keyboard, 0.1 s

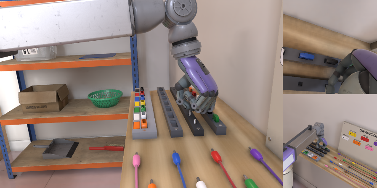R 102 192 491, -36 92 16, 81 40 -44, 0, tips 18 40 103, 20 53 102, 7 34 79, -8 29 71, -18 31 64. Base. Camera 212, -1 28 96, 100 5 0

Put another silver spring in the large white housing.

> a1 r3
